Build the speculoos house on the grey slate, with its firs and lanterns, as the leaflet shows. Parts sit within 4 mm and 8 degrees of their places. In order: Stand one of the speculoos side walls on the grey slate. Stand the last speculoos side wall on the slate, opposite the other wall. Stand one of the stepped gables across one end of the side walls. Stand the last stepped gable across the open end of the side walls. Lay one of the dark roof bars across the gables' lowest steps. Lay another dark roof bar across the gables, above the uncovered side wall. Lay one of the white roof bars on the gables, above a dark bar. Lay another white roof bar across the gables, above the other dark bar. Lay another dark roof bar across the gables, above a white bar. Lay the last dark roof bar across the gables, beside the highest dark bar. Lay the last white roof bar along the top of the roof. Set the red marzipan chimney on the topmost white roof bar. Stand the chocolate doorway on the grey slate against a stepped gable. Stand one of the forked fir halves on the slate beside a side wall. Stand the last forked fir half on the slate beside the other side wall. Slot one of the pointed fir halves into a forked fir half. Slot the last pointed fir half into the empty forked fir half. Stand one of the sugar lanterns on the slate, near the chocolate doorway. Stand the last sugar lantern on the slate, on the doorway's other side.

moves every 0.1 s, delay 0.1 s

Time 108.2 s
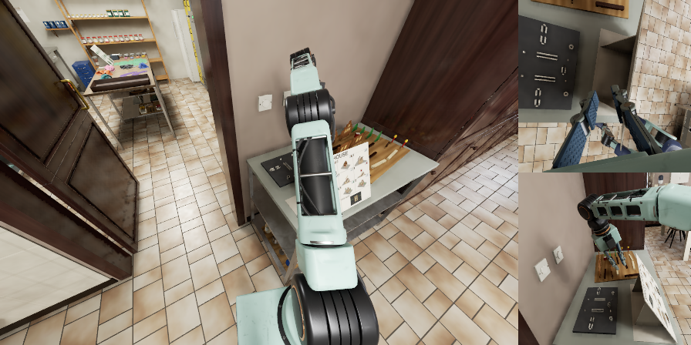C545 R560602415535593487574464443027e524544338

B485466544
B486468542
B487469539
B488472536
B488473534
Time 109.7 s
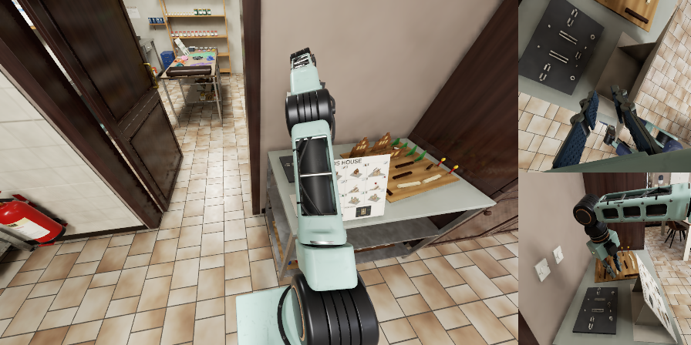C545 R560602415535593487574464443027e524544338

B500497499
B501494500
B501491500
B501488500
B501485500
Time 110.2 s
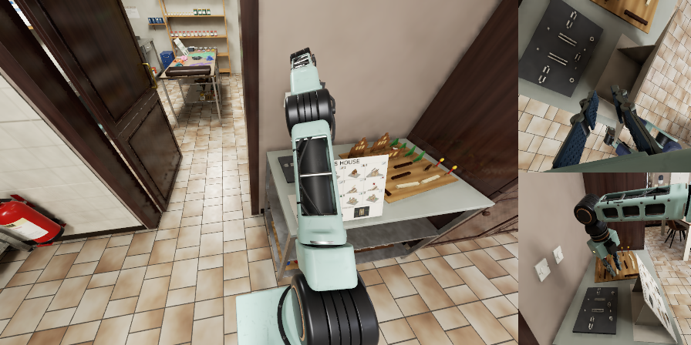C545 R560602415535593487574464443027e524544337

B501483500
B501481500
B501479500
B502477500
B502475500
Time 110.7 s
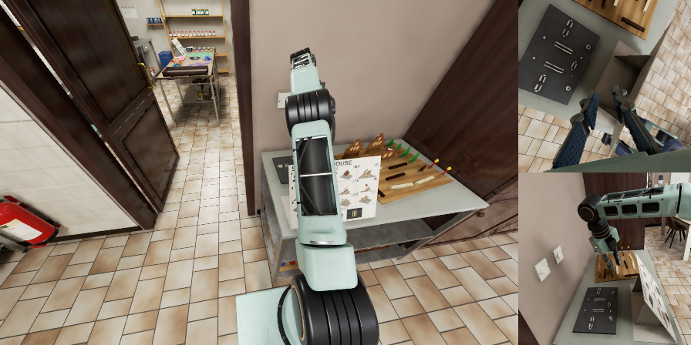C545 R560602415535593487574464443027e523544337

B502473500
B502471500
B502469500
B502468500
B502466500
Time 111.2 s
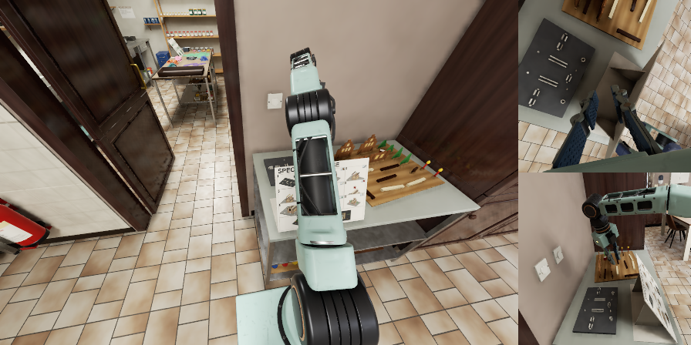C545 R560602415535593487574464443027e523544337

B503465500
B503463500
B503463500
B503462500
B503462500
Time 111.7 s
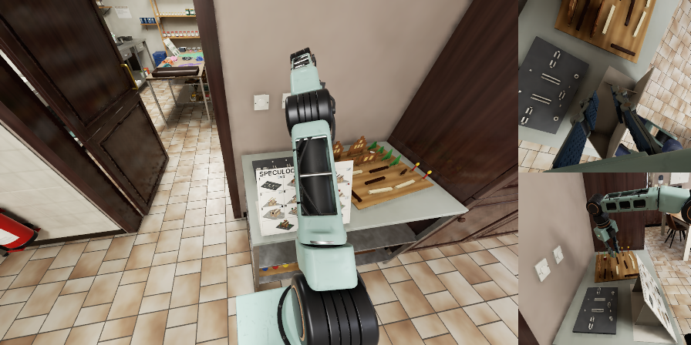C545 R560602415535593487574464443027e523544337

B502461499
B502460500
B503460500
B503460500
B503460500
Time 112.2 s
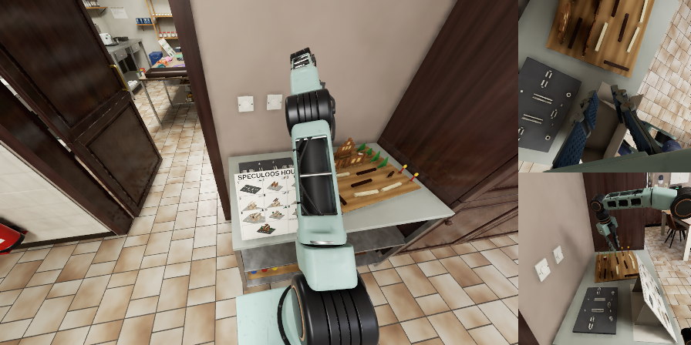C545 R560602415535593487574464443027e523544337

B503460500
B503461500
B503461500
B503462500
B503463500
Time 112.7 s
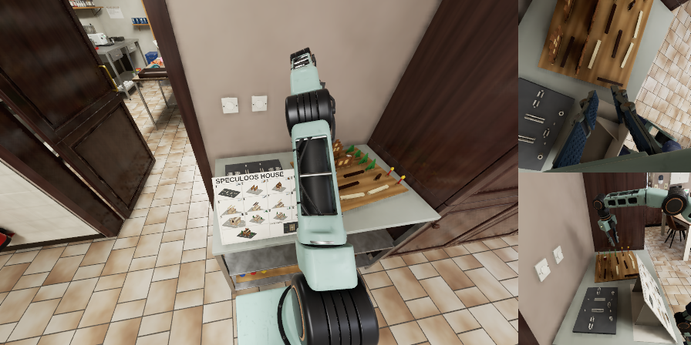C545 R560602415535593487574464443027e523544337

B502464499
B502465499
B502467500
B503468500
B502469500
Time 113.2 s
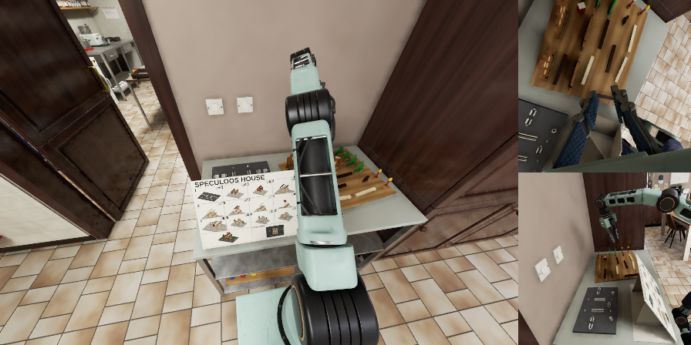C545 R560602415535593487574464443027e523544337

B502471500
B502473500
B502475500
B502477500
B501480500
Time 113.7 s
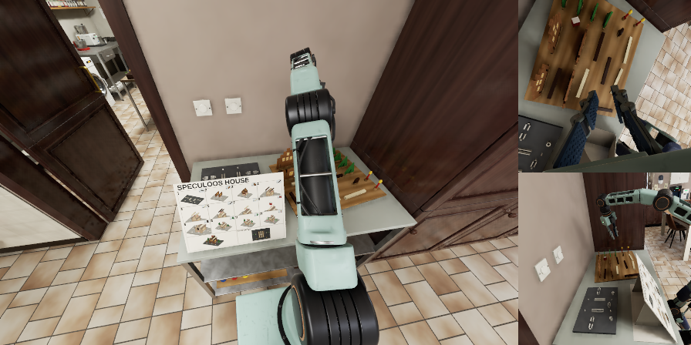C545 R560602415535593487574464443027e523544337

B501481500
B501484500
B501486500
B501489500
B501491500
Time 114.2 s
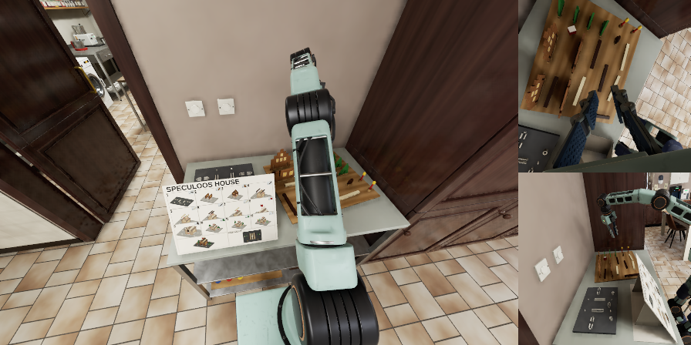C545 R560602415535593487574464443027e524544337

B501494500
B500496500
hold
hold
hold
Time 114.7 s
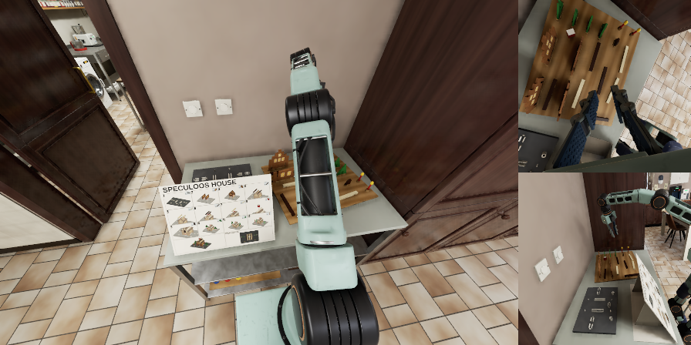C545 R560602415535593487574464443027e525544338

hold
hold
R500502501502503501500
R501505502504506502500
R502509503507509502500
R503512505510512502500
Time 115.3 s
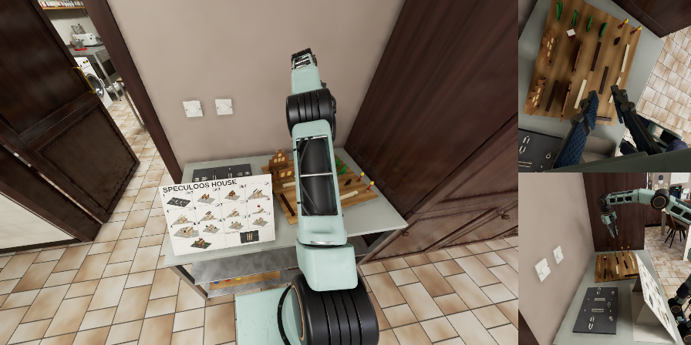C545 R560603416533593488572466439027e525543337

R503516507511513502500
R505520508511514502500
R506525510511514501500
R507530512511514501500
R509537515511513500500
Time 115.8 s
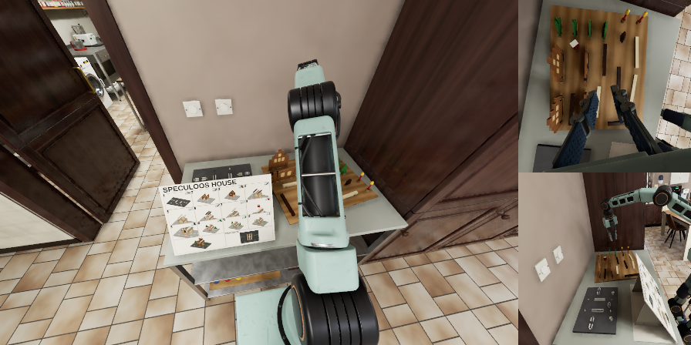C545 R562613420529596498554482418027e525540335

R511544517510512499500
R511547518508509499500
R511547517507507499500
R512546517506506499500
R512546515504504499500
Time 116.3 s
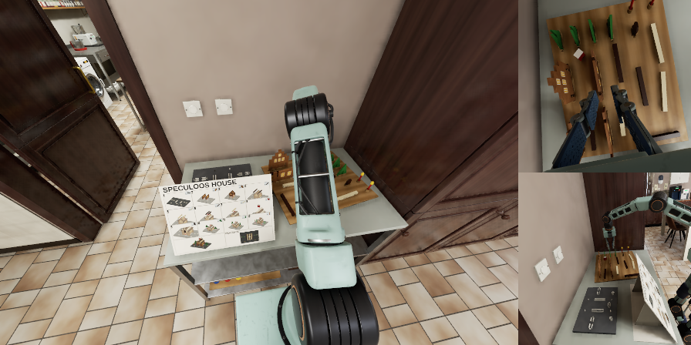C545 R568636428530595508536496407027e525548340

R510538512503502499500
R508528508
R505517504
R503511502
R501505501501500500500
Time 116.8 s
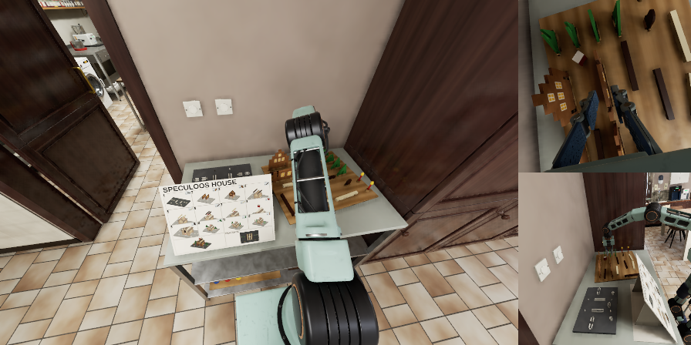C545 R573655434532594510532499405027e528561346

hold
hold
hold
R503508501499501500500
R506516502
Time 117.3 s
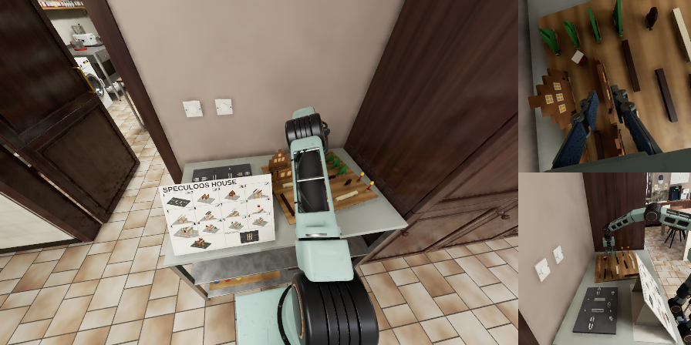C545 R573656434532594511532500405027e528561346

R508522503
R507520503
R506516502
R504511501
hold
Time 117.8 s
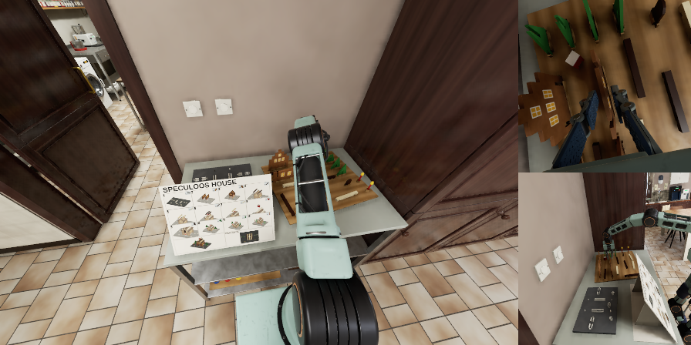C545 R576665435532594510531499405027e531570349

R500501500
hold
R500500500500500500473
R500500500
hold
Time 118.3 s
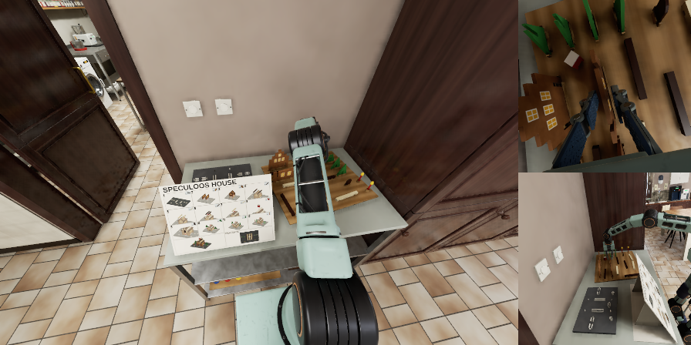C545 R577667435532594510531499405026e531571349

hold
hold
hold
hold
hold
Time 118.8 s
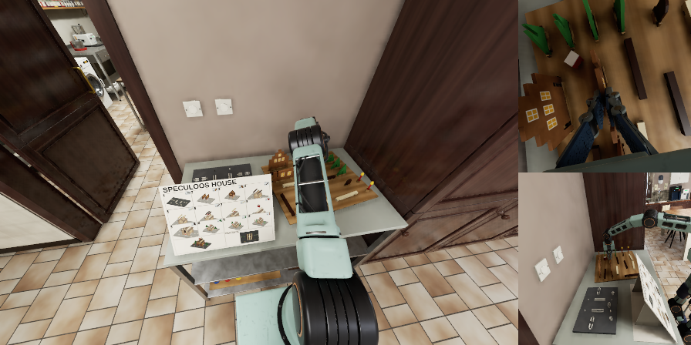C545 R577667435532594510531499405006e531571349

R500491500
R500479500
R498465499500499500500
R494456498500498500500
R486451496500496500500
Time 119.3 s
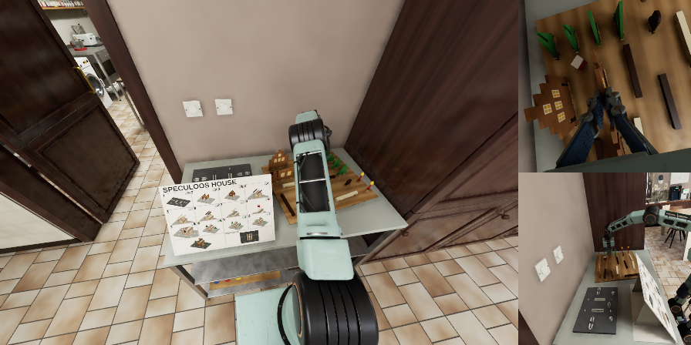C545 R576656435532594510532500405006e531566347

R478451493499494500500
R468460490499491500500
R458470487500488500500
R451483484500486500500
R448492483499485500500
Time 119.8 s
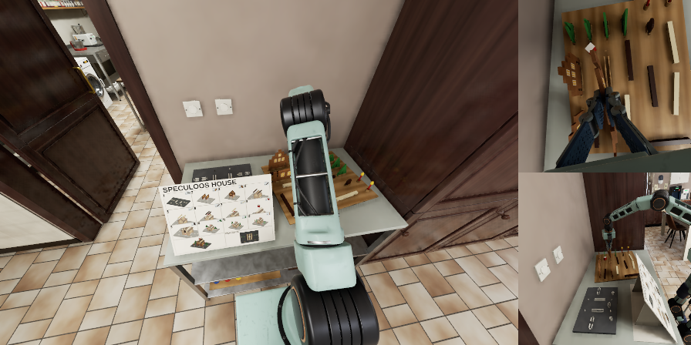C545 R560635430530594516548500412006e522545338

R448502484499485500500
R448507484499485500500
R448510484499485500500
R446510486500484501500
R447510488500485501500
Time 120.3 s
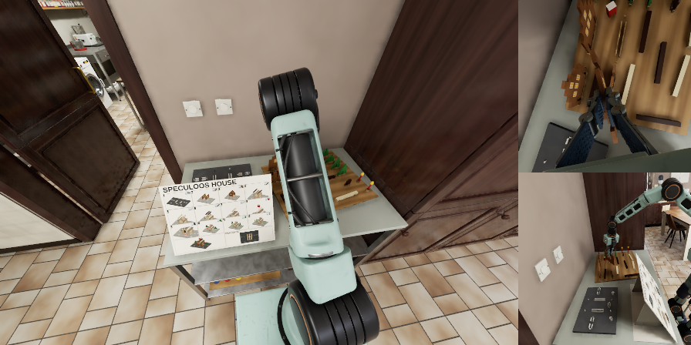C545 R531637421524594524571499430006e510532327

R447510489500485500500
R446511491499485500500
R445511493500485501500
R445511494500484501500
R446511496500484500500
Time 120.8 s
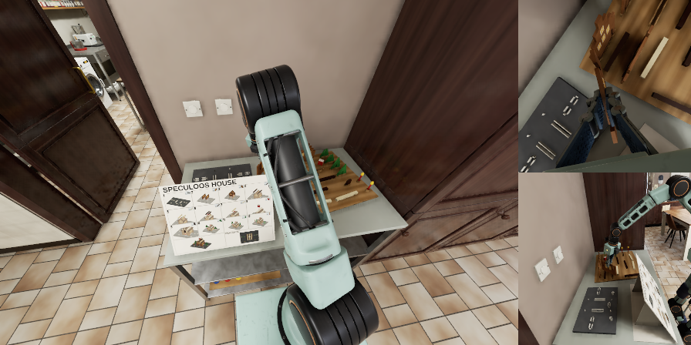C545 R502643416516594530588500453006e502530322

R446510498500485500500
R444511499500485501500
R445510501500485501500
R445510503500484501500
R444511503500484501500
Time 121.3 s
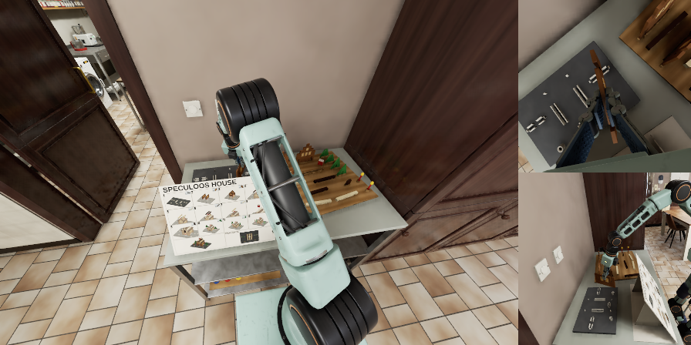C545 R472649415507594532598500480006e493535322

R445511503501484500500
R447510503501484500500
R447511503500485501500
R454512503500487501500
R466512502501490501500
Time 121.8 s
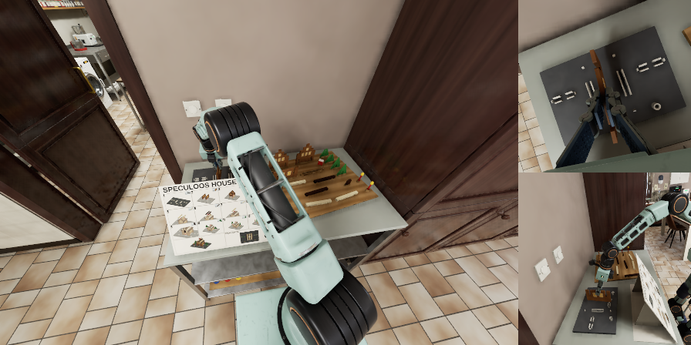C545 R442655417497595532600500509006e485547326

R480509501501494501500
R491507501
R497504501500499501500
hold
hold
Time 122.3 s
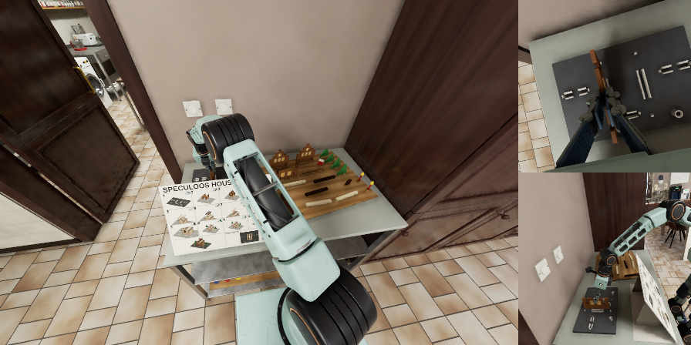C545 R435659418494594533599501517006e482553329

hold
R500506499500500499500
R500512499500500498500
R500513499500500498500
R500510500
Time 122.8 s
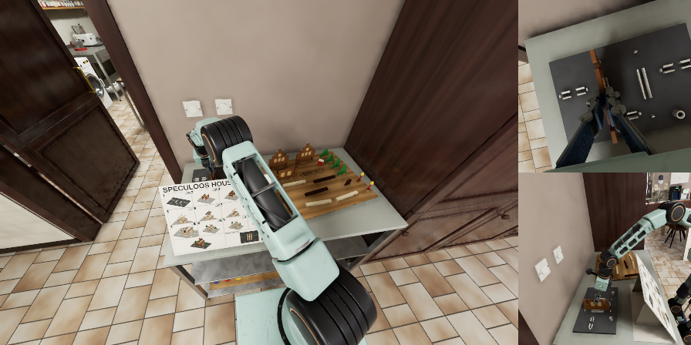C545 R435662417495594533599499517006e481555329

R501508500
R500507500
R500505500
hold
hold
R500502500500500500515
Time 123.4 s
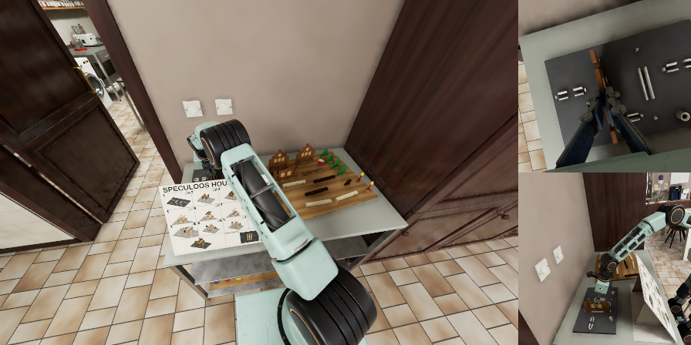C545 R435666417495594533599499517006e480557330

hold
R500501500
hold
R500495499
R501487496
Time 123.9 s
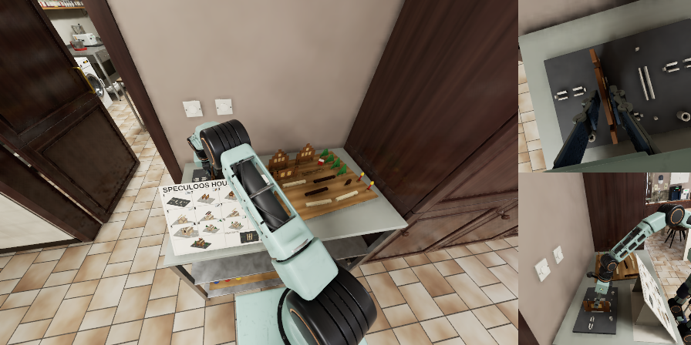C545 R435666417495594533599499517021e479557329

R502480494
R502478494499501500500
R506480496499503500500
R512484499499505500500
R520488501499508500506
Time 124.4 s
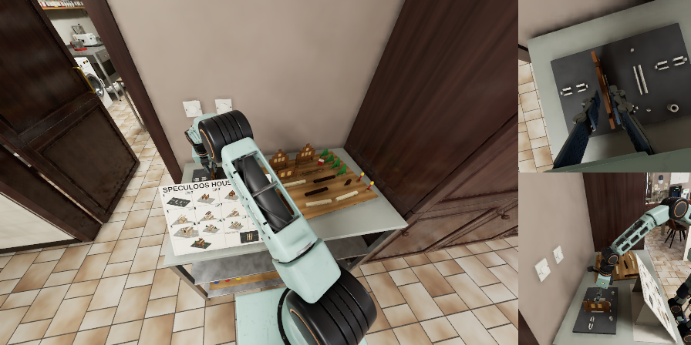C545 R436657415496594533599499515021e481550326

R527492502498511499500
R534495502498514500500
R540497503498517500500
R544498503498519500500
R545500502497519500500
